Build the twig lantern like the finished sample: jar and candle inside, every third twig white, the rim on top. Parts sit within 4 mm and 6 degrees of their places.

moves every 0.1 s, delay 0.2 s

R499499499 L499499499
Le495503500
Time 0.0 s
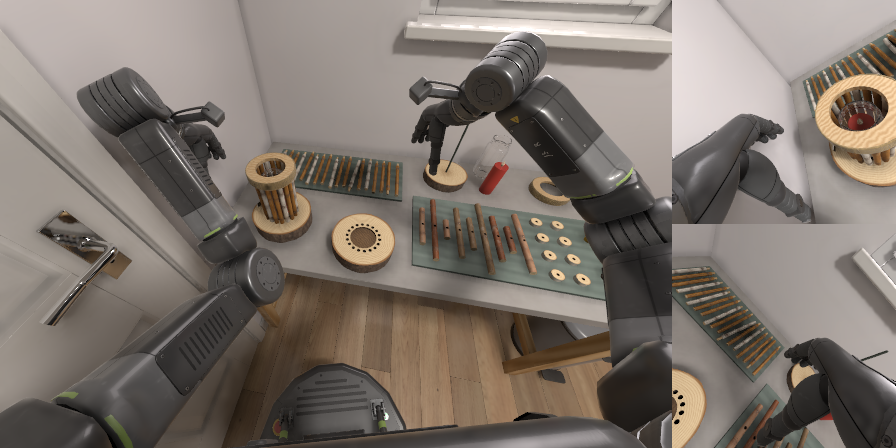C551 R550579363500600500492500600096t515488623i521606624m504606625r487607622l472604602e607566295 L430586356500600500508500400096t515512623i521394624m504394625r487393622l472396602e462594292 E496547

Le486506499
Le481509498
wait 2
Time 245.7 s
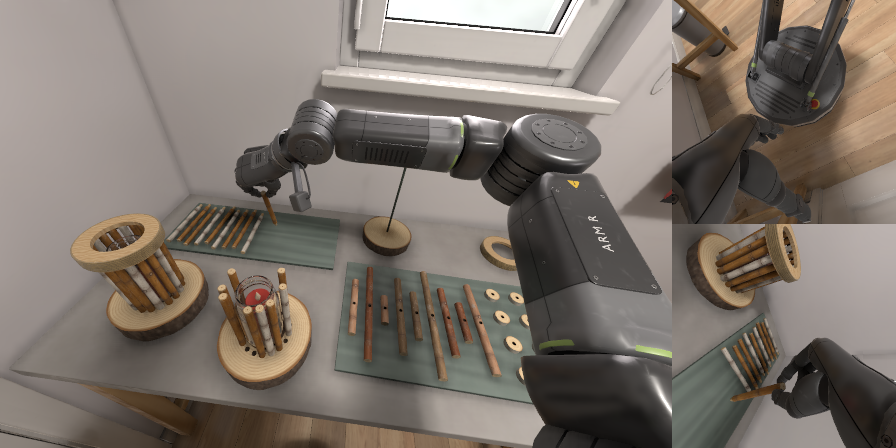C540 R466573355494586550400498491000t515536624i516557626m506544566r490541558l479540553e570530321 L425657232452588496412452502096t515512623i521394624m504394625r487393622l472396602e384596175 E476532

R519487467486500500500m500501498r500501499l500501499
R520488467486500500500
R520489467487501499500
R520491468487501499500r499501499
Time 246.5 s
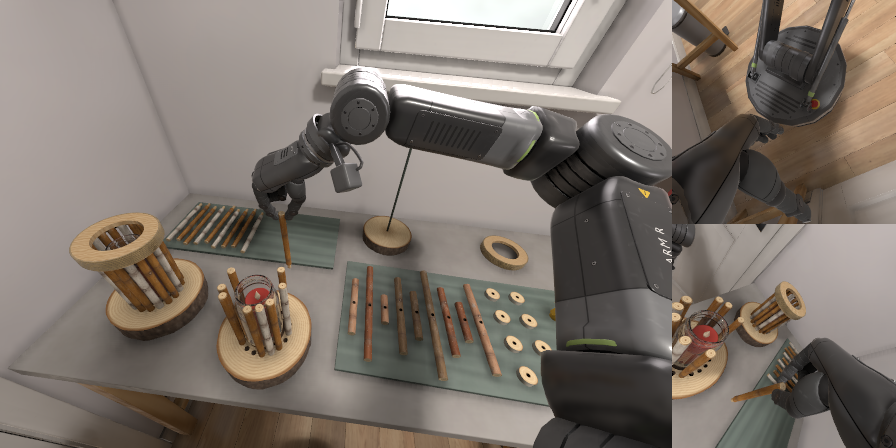C540 R481566329495598519400496494000t515536624i516557626m506545563r490543556l478542551e583529316 L425657232452588496412452502096t515512623i521394624m504394625r487393622l472396602e384595175 E476532

R516504457
R514504463500502499500
R511504471500502499500
R507502483
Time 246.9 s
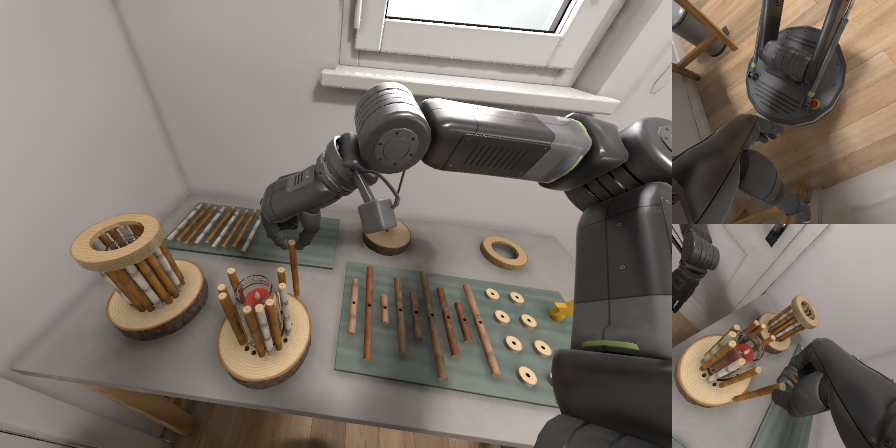C540 R488568311496599516400496497000t515536624i516557626m506545563r490543556l478542551e591528312 L425657232452588496412452502096t515512623i521394624m504394625r487393622l472396602e384596175 E476532

hold
hold
hold
R500500500
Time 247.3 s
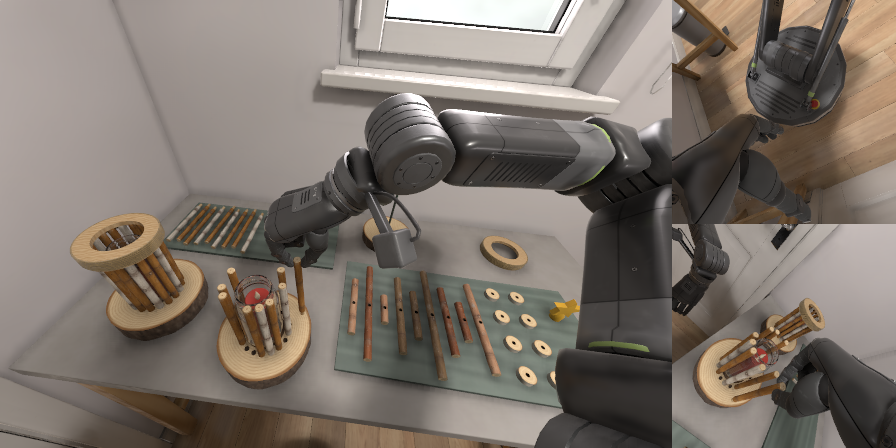C540 R490569307496599516400497498000t515536624i516557626m506545563r490543556l478542551e593527311 L425657232452588496412452502096t515512623i521394624m504394625r487393622l472396602e384596175 E476532

hold
hold
R499500499
hold
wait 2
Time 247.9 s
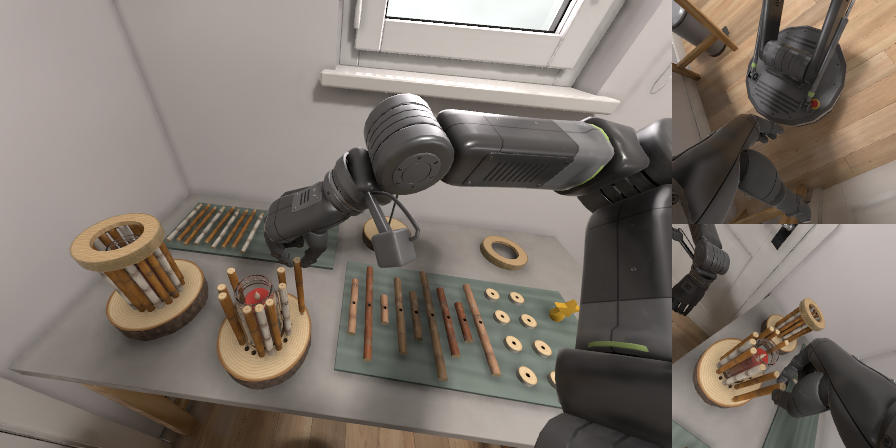C540 R489569307496599516400497498000t515536624i516557626m506545563r490543556l478542551e592527311 L425657232452588496412452502096t515512623i521394624m504394625r487393622l472396602e384596175 E476532

R498500497500500501500
R495500495e496494500
R493501493499500501500
R493500494499500502500
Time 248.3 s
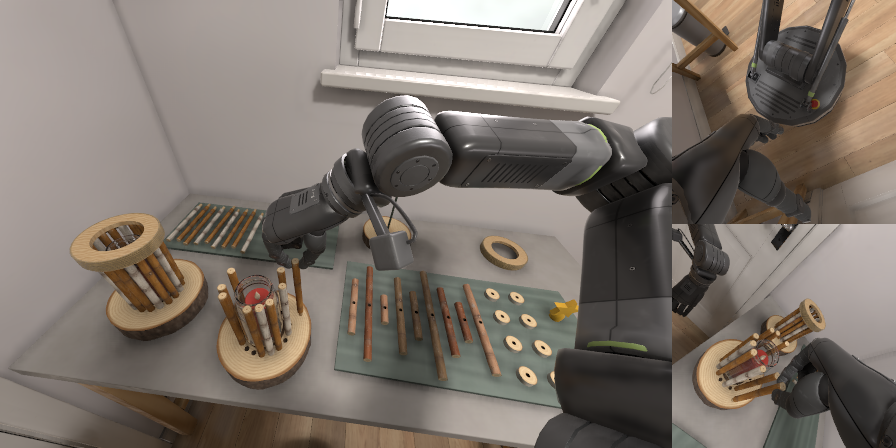C540 R488569306496599516400496498000t515536624i516557626m506545563r490543556l478542551e591527311 L425657232452588496412452502096t515512623i521394624m504394625r487393622l472396602e384596175 E476532

R493501494
R494501495
R496501496499500501500
hold
